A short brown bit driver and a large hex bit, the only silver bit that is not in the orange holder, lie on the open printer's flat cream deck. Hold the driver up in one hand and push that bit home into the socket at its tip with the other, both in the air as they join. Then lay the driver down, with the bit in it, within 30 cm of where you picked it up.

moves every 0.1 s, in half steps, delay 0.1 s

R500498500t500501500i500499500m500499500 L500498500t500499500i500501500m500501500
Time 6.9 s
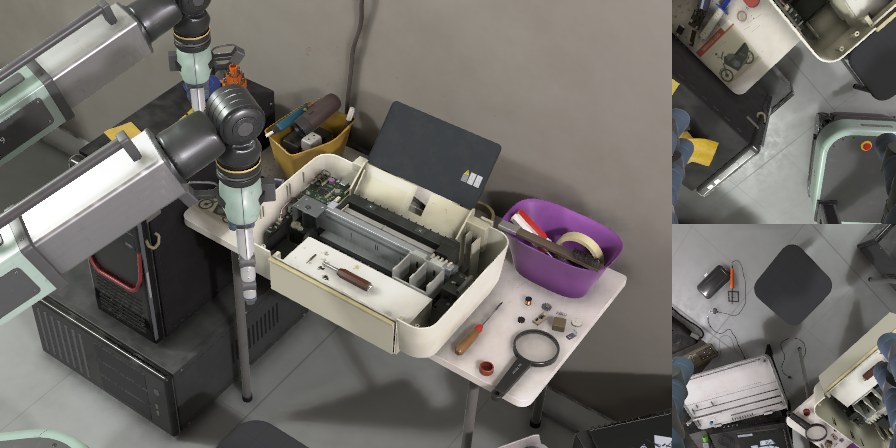C542 R468771535500600500485500599126t500425646i512574647m488574647e448719524 L441787637500600500515500401126t500575645i512426647m488426647e422733623

R504510496496502498500t500512500i500488500m500488500 L514504496500504500500t500488500i500512500m500512500
R512526488490504492500 L534512492500510498500i500512500m500512500
R522552476480506486500t500511499i500489499m500489499 L566524485500520496500t500489500i500511500m500511500
R534576464468508476500t500507499i500490499m500490499 L596536475500530494500t500493499i500511499m500511499
R541594453458508469500t500506500i500489500m500489500 L618548468500538492500t500494500i500511500m500511500
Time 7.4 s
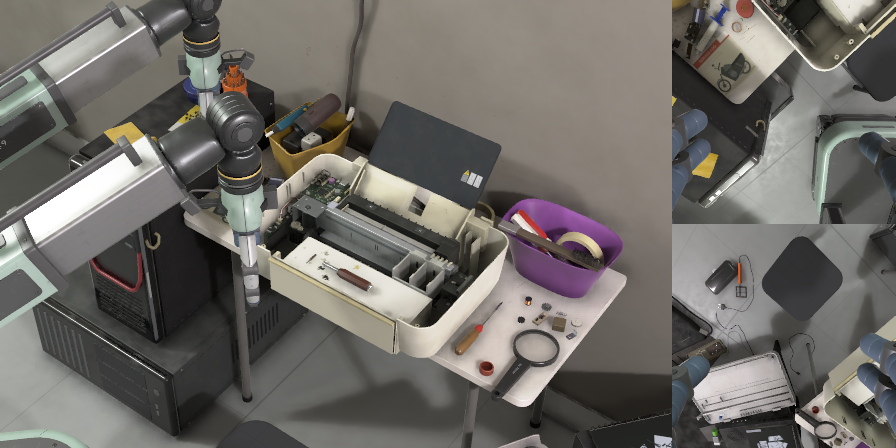C542 R471776532504600494488507599105t500438646i512560647m488560647e447722525 L447789636501600500509500400106t500562646i512439647m488439647e425734623

R547600445453506461500t500506500i500488500m500488500 L631554460502542490500t500494500i500511500m500511500
R547598441447500455500t500506500i500488500m500488500 L633558454502542490500t500494500i500512500m500512500
R549590437441494451500t500507500i500488500m500488500 L631560446500542490500t500493500i500512500m500512500
R545576441437486449500t500508500i500488500m500488500 L627562442500540492500t500492500i500512500m500512500
R543562449437480449500t500509500i500488500m500488500 L625564436500540492500t500491500i500512500m500512500
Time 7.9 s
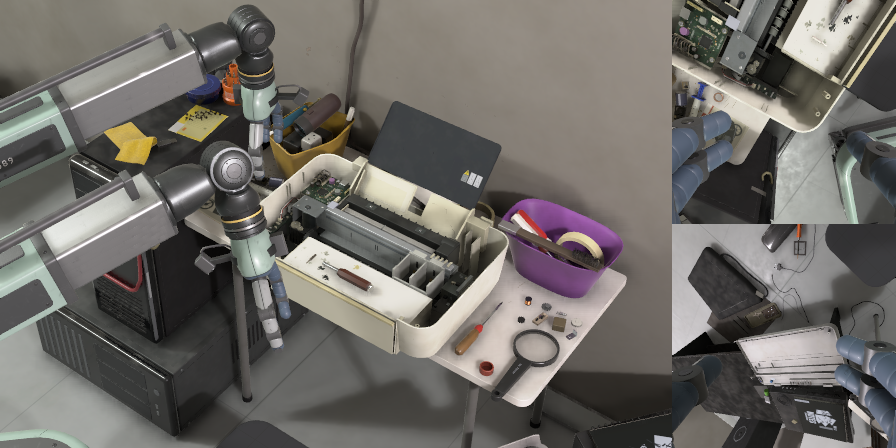C542 R480794521529588462496541591079t500447646i512543647m488543647e442743531 L472800628506600499481500402079t500553646i512457647m488457647e444742618

R539546463437472449500t500509500i500488500m500488500 L621564432500538490500t500491500i500512500m500512500
R532532476439466451500t500509500i500488500m500488500 L617566428500538490500t500491500i500512500m500512500
R526520494441458453500t500509500i500489500m500489500 L613568424500538490500t500491500i500512500m500512500
R518512512441452457500t500511500i500495500m500495500 L609570420500536490500t500489500i500505500m500505500
R512510530443448461500t500512500i500495500m500495500 L599576423500534490500t500488500i500505500m500505500
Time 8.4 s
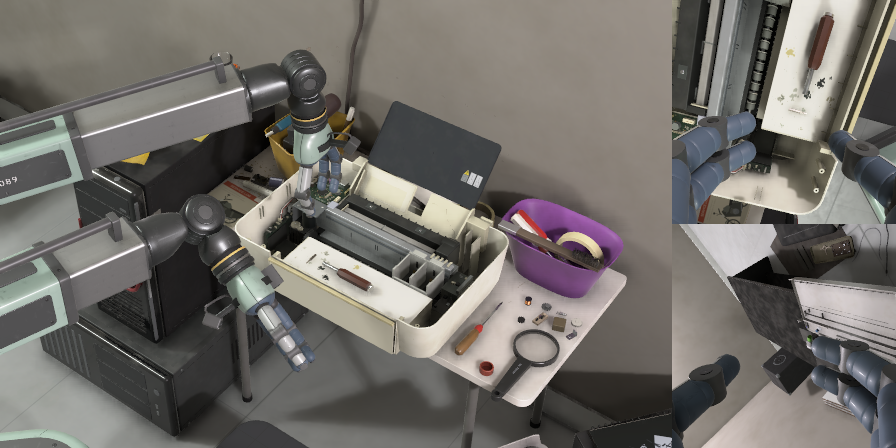C542 R488802514563552442499575566049t500461646i512526647m488526647e431767535 L495813615511599497457502410049t500540646i512474647m488474647e463753609

R503508546444446467500t500512500 L583582431500530490500t500488500
R497508552450448473500t500503499i500497499m500497499 L559582449500526492500t500497499i500504499m500504499
R491508552458454479500t500512496i500489497m500489497 L534574468500518494500t500488496i500511497m500511497
R491506538470466486500t500505499i500497499m500497499 L514554484500512496500t500495499i500503499m500503499
R494504524t500513497i500492498m500492498 L504532494t500486497i500508498m500508498
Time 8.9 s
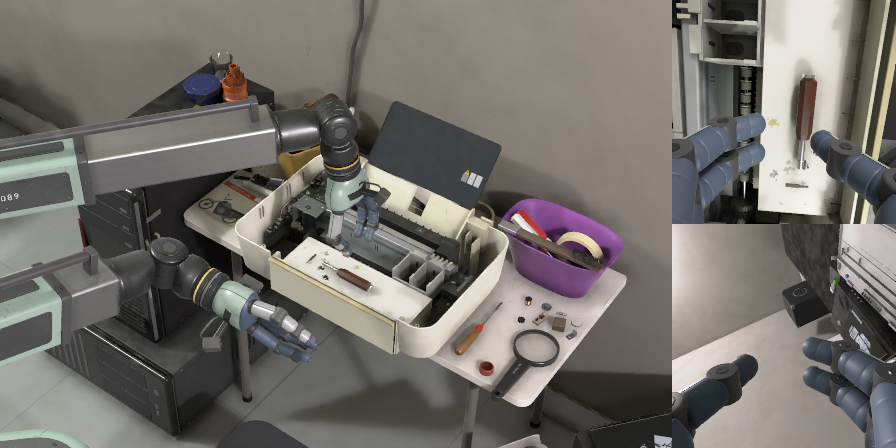C542 R489803523587519455499593536026t500475644i512519645m488519645e418785535 L509829604515599495441505419026t500525644i512481645m488481645e475767600

Rt500497502i500505502m500505502 L500514498500502498500t500501502i500495502m500495502
Rt500497502
L500500500
hold
hold
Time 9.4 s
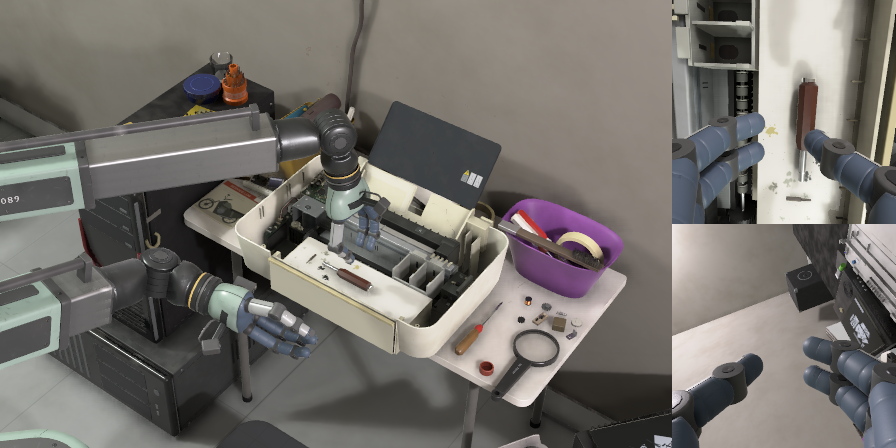C542 R489803525590514460499595532029t500476645i512522647m488522647e415789534 L509832603516599495440505420029t500524645i512478647m488478647e475771599

Ri500501500m500501500
R500496498
L500496498
R500496498
R500496498
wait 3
L492510494504500506500
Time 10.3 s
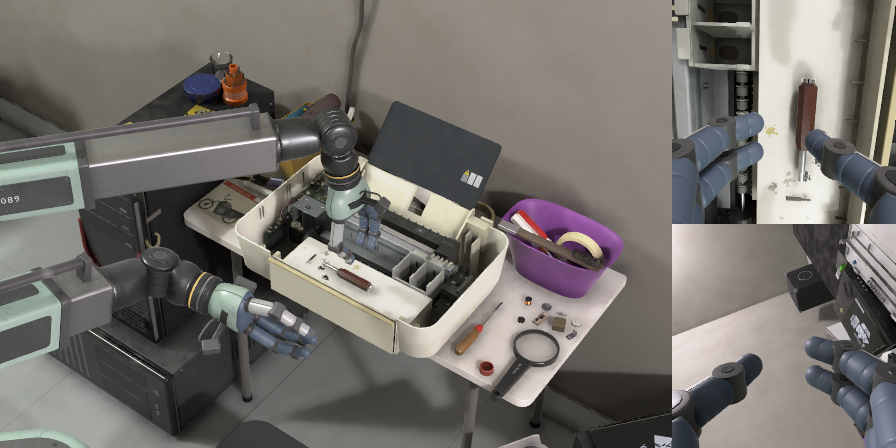C542 R489803525590514460499595532030t500476646i512523647m488523647e415788534 L509832603516599495440505420029t500524646i512478647m488478647e475770599

L486524486506502512500
L482540480506502516500
L482548480506502516500
L486548484504500512500
L490544492504500508500
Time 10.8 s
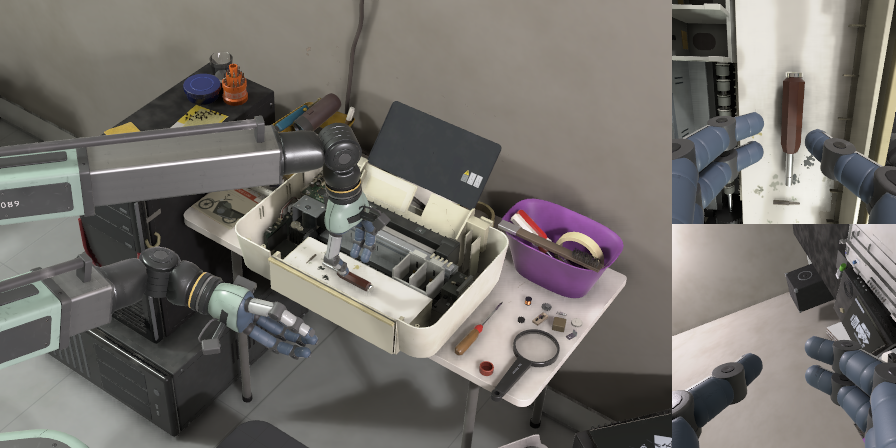C542 R489803525590514460499595532030t500476646i512523647m488523647e415788534 L506838601508600498439503421029t500524646i512478647m488478647e477774596

L496536496
L498528498
hold
hold
hold
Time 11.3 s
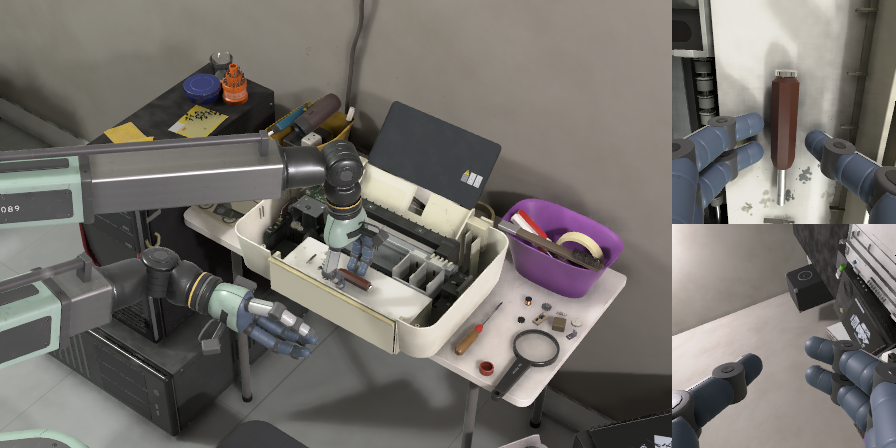C542 R489803525590514460499595532030t500476646i512523647m488523647e415788534 L506844600506600499439503421029t500524645i512478647m488478647e478780594

Lt500495500i500506500m500506500
hold
hold
Lt500495500i500506500m500506500
Lt500495500i500506500m500506500
Lt500495500i500506500m500506500
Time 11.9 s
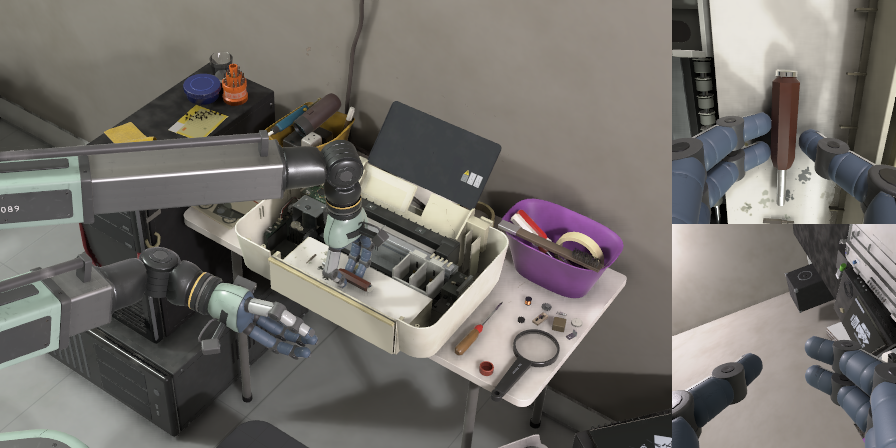C542 R489803525590514460499595532030t500476646i512523647m488523647e415788534 L505844600506600499439503421018t500519645i512484647m488483647e478780594

Lt500499500i500502500m500501500
Lt500489495i500509496m500509496
Lt500478489i500517492m500517492
Lt500471484i500523488m500523489
hold
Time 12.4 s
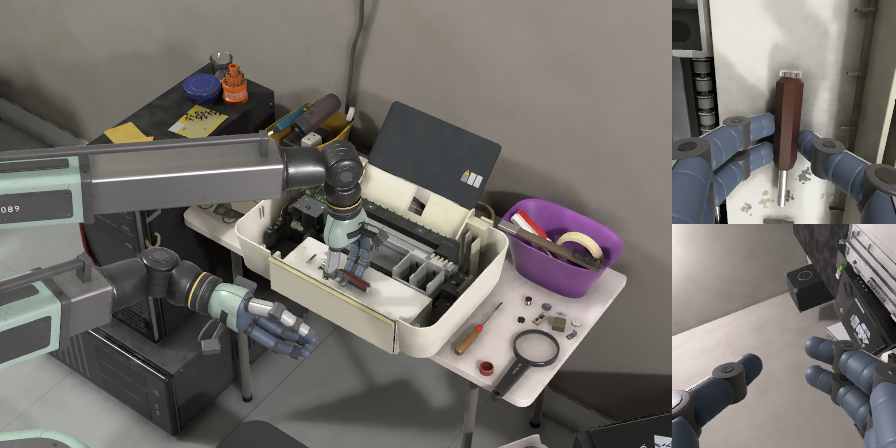C542 R489803525590514460499595532030t500476646i512523647m488523647e415788534 L505844600506600499439503421012t500516645i512487647m488487646e478780594

hold
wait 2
R500500504
R502502524498496498500
R503506550498490498500 L500496500
R503512590496484496500 L500478500
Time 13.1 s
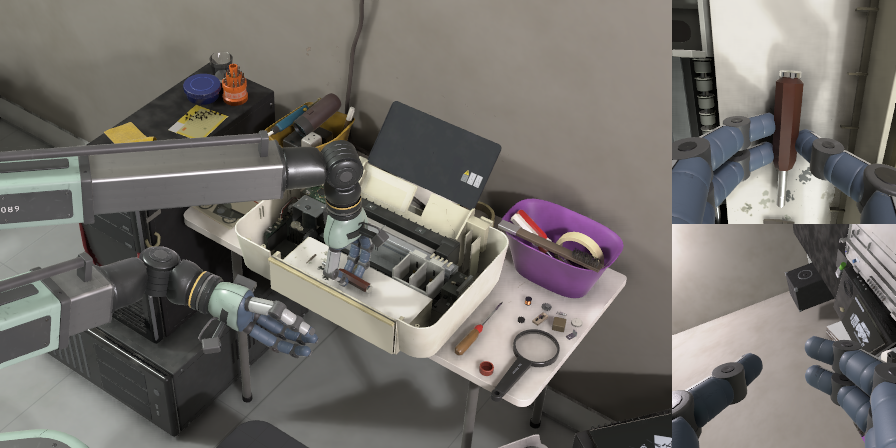C542 R489803527591514460499595531030t500476646i512523647m488523647e415788534 L505844600506600499439503421011t500515645i512487647m488487646e478780594

R502518622496478496500 L500454500500504500500
R498524646494474496500 L496420500504518502500
R494526656494472496500 L492398500508536504500
R486528660494472496500 L486396498512556508500
R480526660494472496500 L482408498514572510500
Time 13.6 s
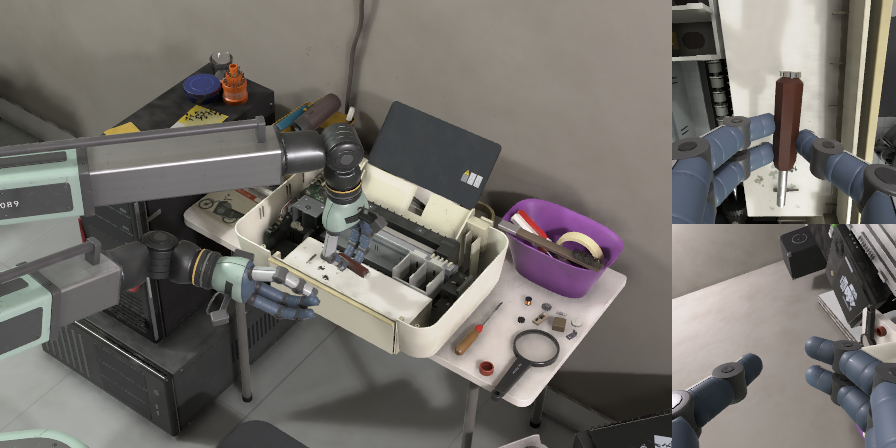C542 R489807551596510474497596528030t500476646i512523647m488523647e414793547 L505833600505600501431504428011t500515645i512487647m488487646e478772594

R474528658494472494500 L478424498516580512500
R470528654494472494500 L476434500516584514500
R466528646494472494500 L478440500516580514500
R468526632496474496500 L480446500514574516500
R483520604496478496500 L482454500512562514500
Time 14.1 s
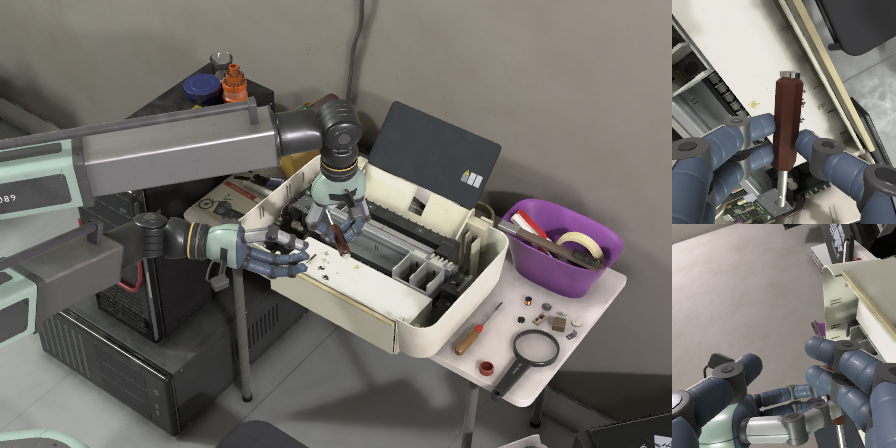C542 R484813582599506491496597523030t500476646i512523647m488523647e410801566 L501819600499600510404502472011t500515645i512487647m488487646e477760589

R501516572496482498500 L486464500510548512500
R509510542 L490478500506532508500
R510504520498492500500
hold
R502498500
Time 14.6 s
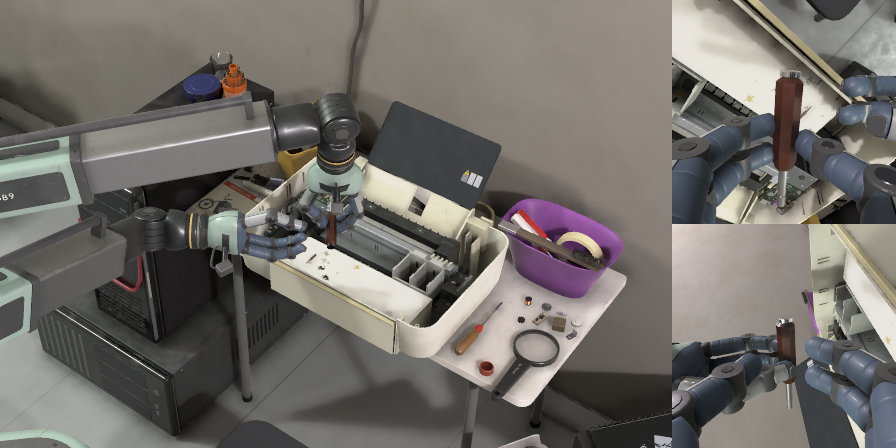C542 R484815594600504501496598521030t500476646i512523647m488523647e410805574 L498813600496599515400496499011t500515645i512487647m488487646e476755586

hold
hold
R516500500502502500500
R534502500502506502500
R552502501
R558502501500506502500
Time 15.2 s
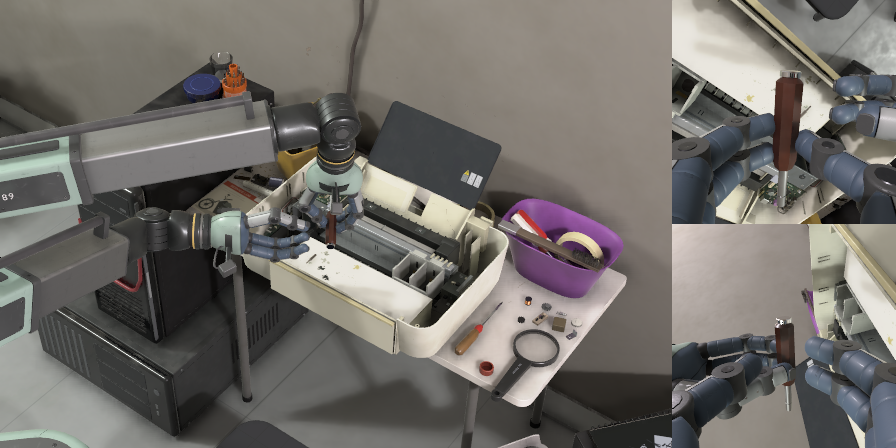C542 R486816594600505500495598521030t500476646i512523647m488523647e412805574 L498813600496599516400496499011t500515645i512487647m488487646e476755586

R552502501
R542500499
R528500498
hold
hold
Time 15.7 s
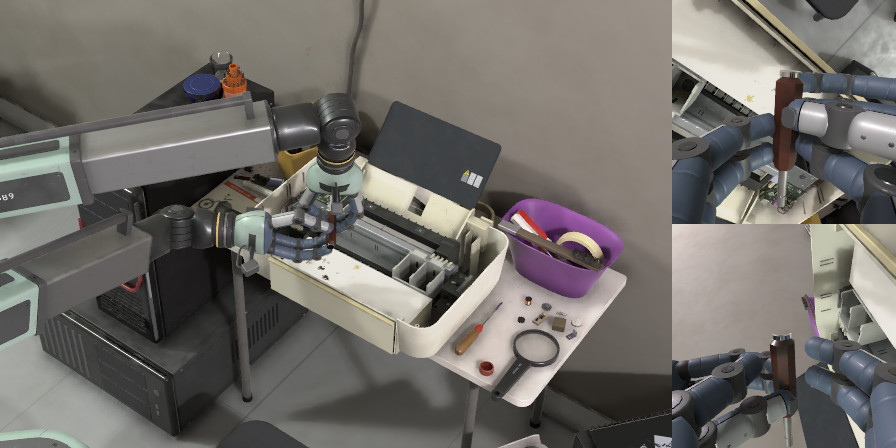C542 R495816594600505498495598521030t500476646i512523647m488523647e420805576 L498813600496599516400496499011t500515645i512487647m488487646e476755586

hold
hold
Rt500505500i500494500m500494500
hold
Rt500505500
Rt500505500i500494500m500494500
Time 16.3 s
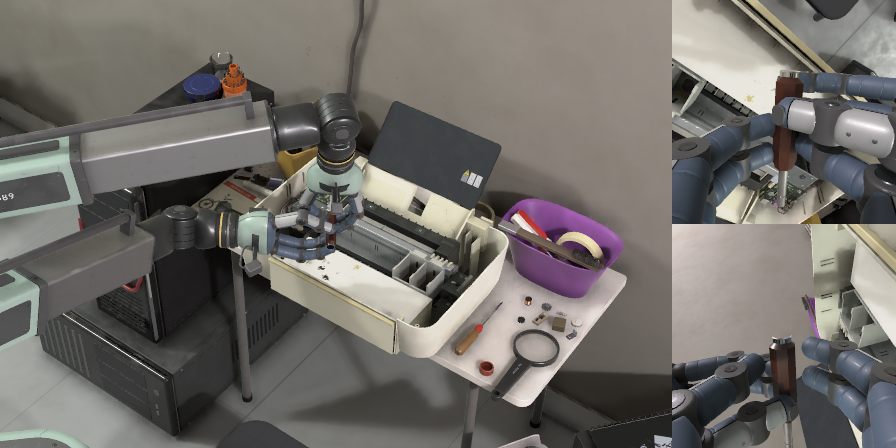C542 R496816594600505498495598521023t500479646i512519647m488519647e421805576 L498813600496599516400496499011t500515645i512487647m488487646e476755586

Rt500505500i500494500m500494500
Rt500505500i500494500m500494500
Rt500501499i500498499m500498499
Rt500512495i500491496m500491496
Rt500522489i500483492m500483492
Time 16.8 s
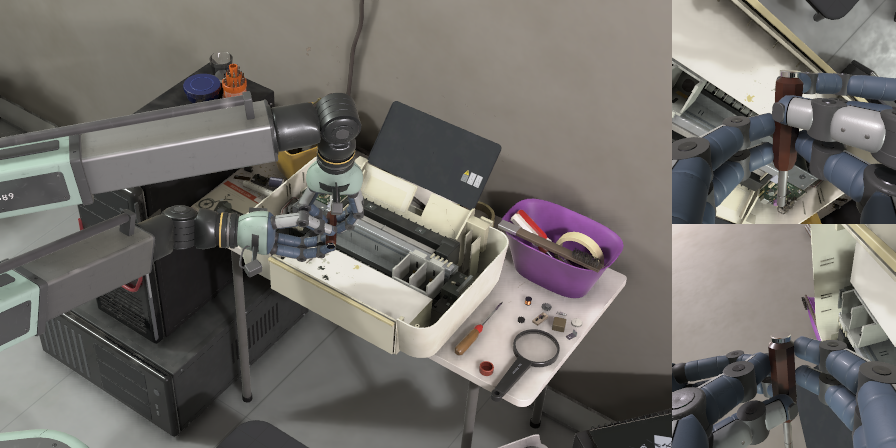C542 R496816594600506498495598521015t500483646i512514647m488515647e421806576 L498813600496599516400496499011t500515644i512487647m488487646e476755586

Rt500529484i500478489m500478489
hold
Ri500478490m500478490
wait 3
R498496500
hold
R496498500
hold
hold
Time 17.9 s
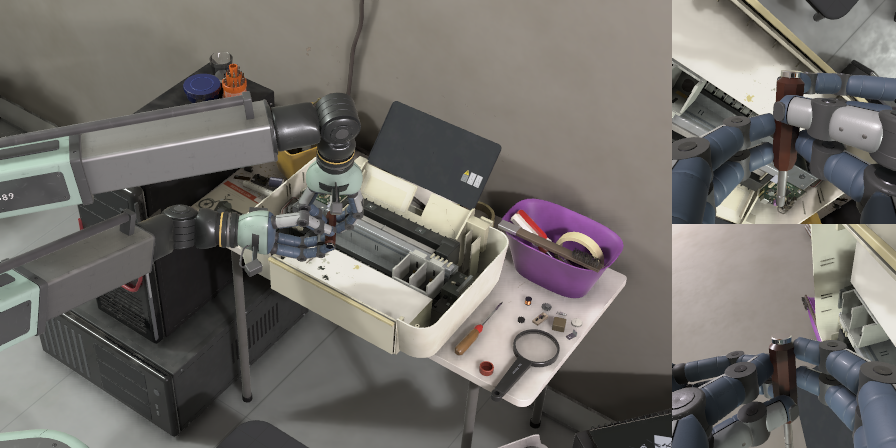C542 R496816594600506498495598521012t500485645i512513646m488514646e421805576 L498813600496599516400496500011t500516645i512488646m488487646e476755586

R498498500 Lt500486494i500512495m500512495
Lt500499500i500501500m500501500
Lt500502500i500498500m500498500
Lt500503500i500496500m500496500
Lt500507500i500490500m500490500
Lt500508500
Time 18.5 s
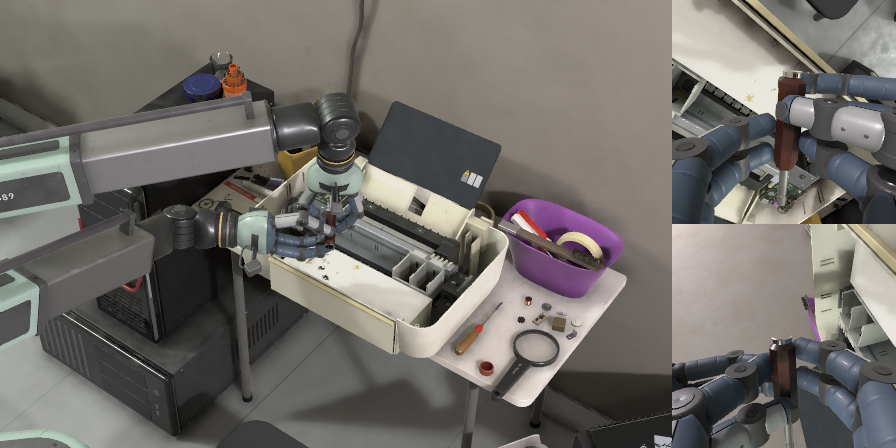C542 R496816594600506498495598521011t500485644i512513646m488514646e421805576 L498813600496599516400496500016t500519645i512486647m488485647e476755586

Lm500494500
Lt500501500
Lt500498500
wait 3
L500490498
L502476496
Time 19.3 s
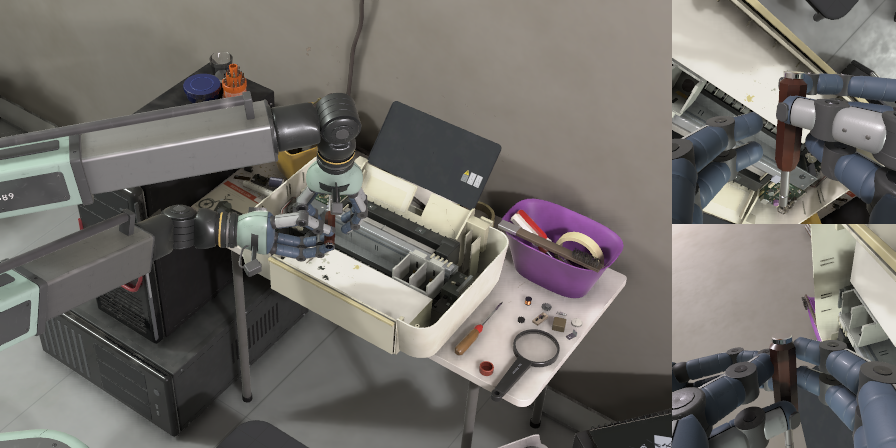C542 R496816594600505498495598521011t500485644i512514646m488514646e421805576 L498813600496599516400496499030t500524645i512477647m488477647e476755586

R490498494504500502500 L502454492
R474498486510502504500 L504432488
R477500458524508512500 L502424486
R501506420546518521500 L502428488
R530510388566526529500t500526486i500477489m500477489 L500448490
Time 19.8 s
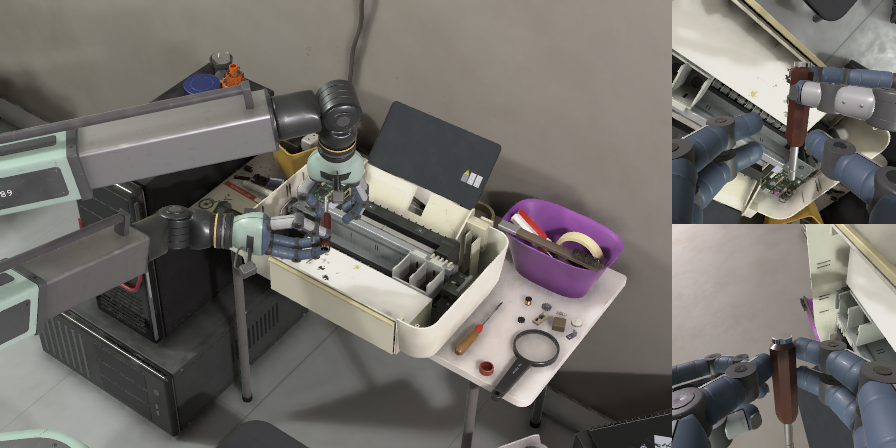C542 R493817592600508497493596525011t500485644i512514646m488514646e418804575 L499805599496599516400496499030t500524645i512477647m488477647e477748585

R546514369580532533500 L500468494
R546512371584532531500
R540508379582532527500
R531506398572530523500
R521502420558524517500
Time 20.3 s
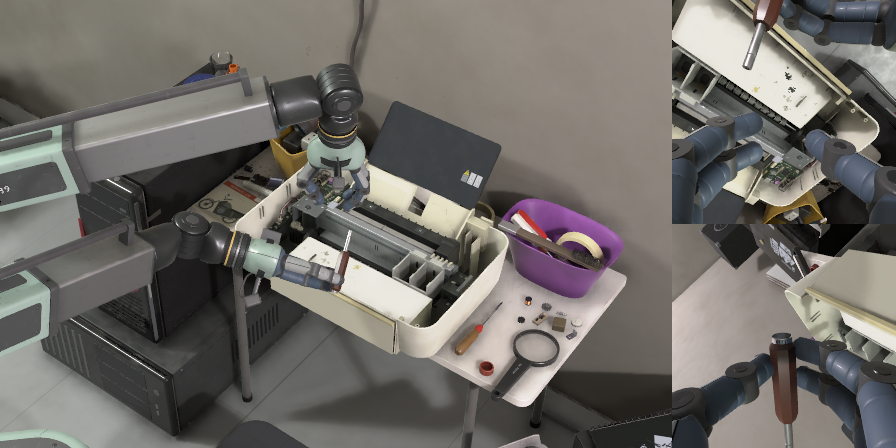C542 R500820569594531488486571569011t500485644i512513646m488514646e425795559 L499798598496599516400496499030t500524645i512477647m488477647e477742584

R513500446542518511500
R506500468
hold
R502498494504502502500
hold
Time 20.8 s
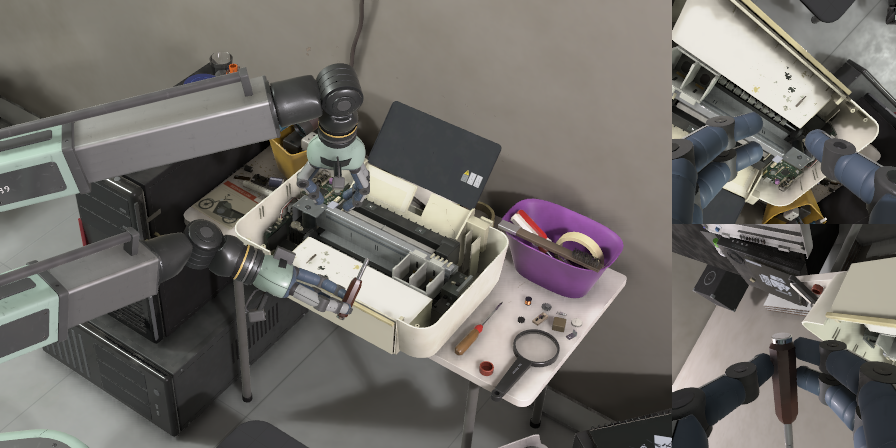C542 R503821559590541487490548587011t500485644i512513646m488514646e429790550 L499798598496599516400496499030t500524645i512477647m488477647e477742584

hold
hold
Lt500503501i500498501m500497501
Lt500515505i500485504m500485504
Lt500533505i500467504m500470504
Lt500540501i500461500m500456500
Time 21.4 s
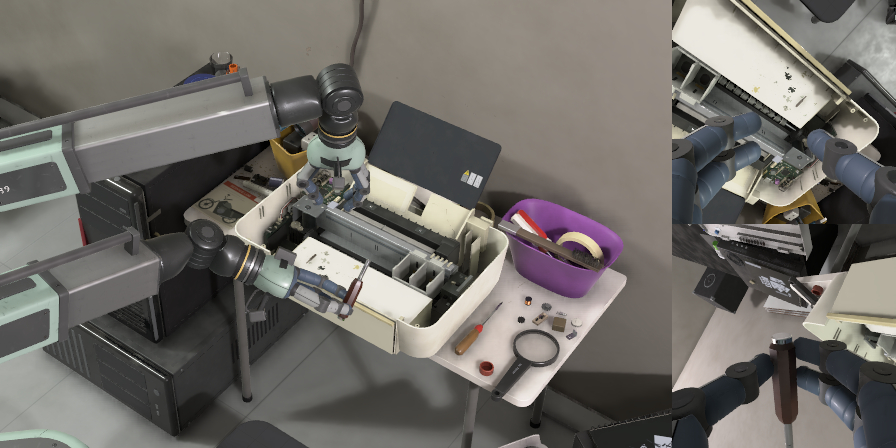C542 R503821558590542487490547588011t500485644i512513646m488514646e430790550 L499798598496599516400496499037t500528647i512473648m488473648e477742584

Lt500535496i500463496m500466497
Lm500476495
Lt500513496
hold
hold
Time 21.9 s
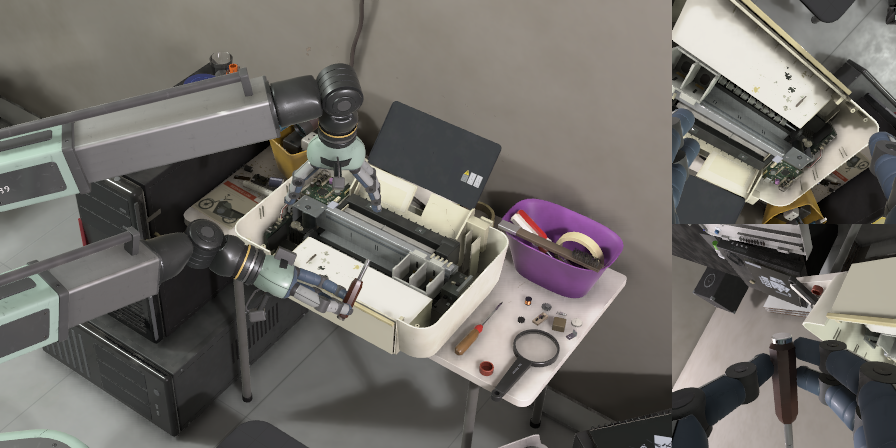C542 R503821558590542487490547588011t500485644i512513646m488514646e430790550 L499798598496599516400496499126t500573646i512428647m488428647e477742584

L496508506498510500500t500497500i500503500m500503500
L492522512494522502500t500487500i500511500m500512500
L486542522490540506500i500511500m500512500
L482556528488554508500t500489499i500510499m500511499
L478566534486564508500t500492499i500510499m500511499
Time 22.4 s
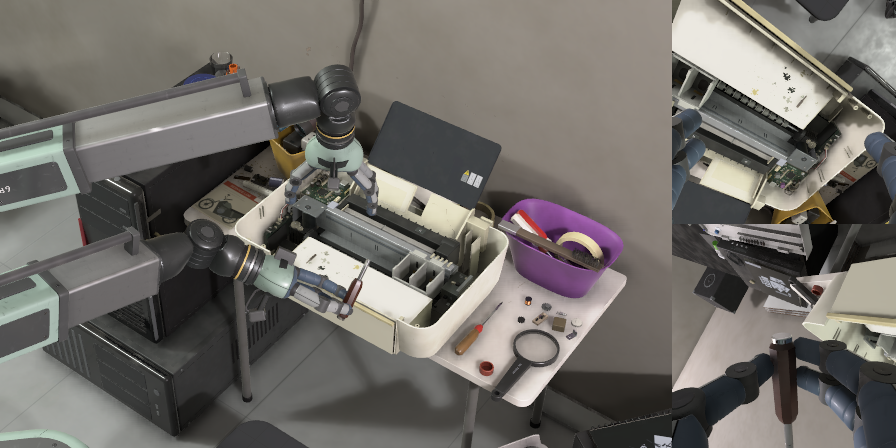C542 R503821558590542487490547588011t500485644i512513646m488514646e430790550 L498801599497599514400495509112t500565646i512436647m488437647e476744586

L476568534486568508500t500494500i500510500m500512500
L474570534484570506500t500495500i500511500m500513500
L474570534484570504500t500494500i500512499m500513496
L470570532484572502500t500493500i500511496m500512492
L470570532484572502500t500492500i500512490m500514485
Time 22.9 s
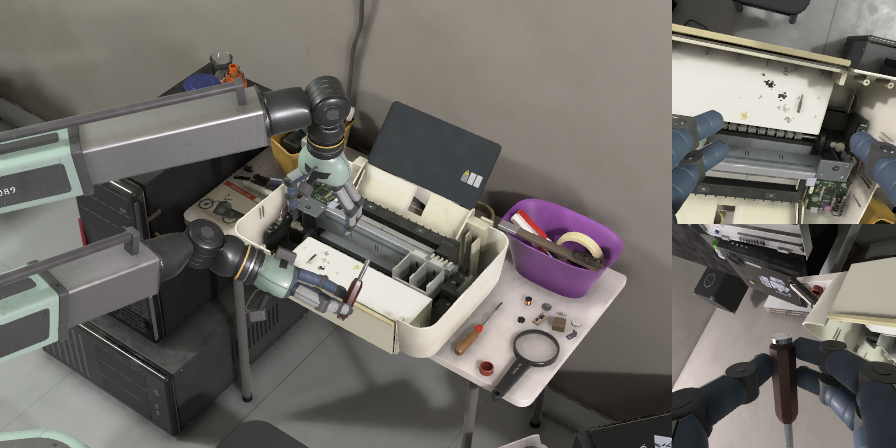C542 R503821558590542487490547588011t500485644i512513646m488514646e430790550 L493815606496600505414494551085t500555645i512451647m488454646e472755596

L472570528484572500500t500491499i500513485m500512488
L474570526484570498500t500491496i500512488m500511492
L480568518486566496500t500490492i500511493m500510497
L484562514488562496500t500490488i500510497m500512499
L490552508490552496500t500488488i500513500m500512500
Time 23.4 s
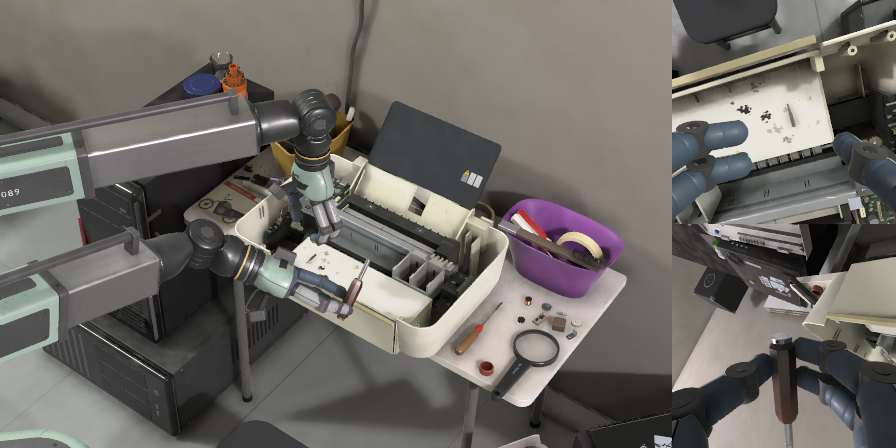C542 R503821558590542487490547588011t500485644i512513646m488514646e430790550 L488829611497600496447501585053t500542642i512471631m488473631e467767605

L494540504492540498500t500490492i500512500m500505500
Lt500492496i500505500m500505500
L500512500498512500500t500494499i500505500m500503500
Lt500495500
Lt500492500m500502500
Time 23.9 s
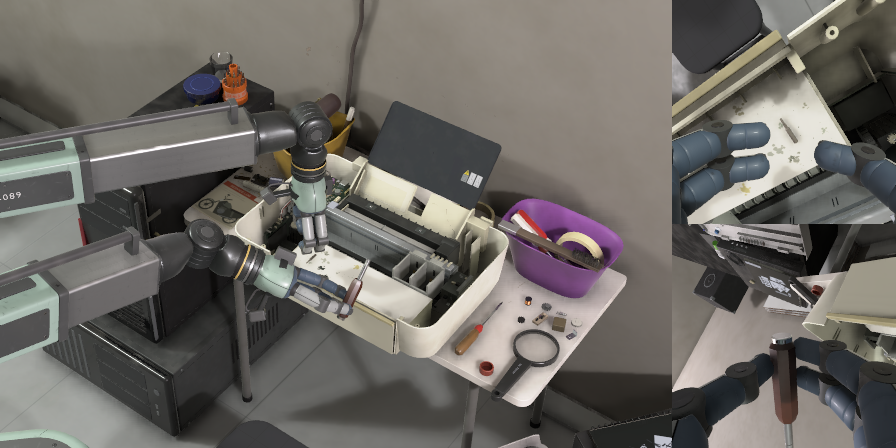C542 R503821558590542487490547588011t500485644i512513646m488514646e430790550 L487836612497600492470507595026t500527630i512483631m488484631e466774608

Rt500525487m500476488
Lt500494500
Lt500495500
L498504500t500498500
L498516500498500500500t500498498i500502499m500502499
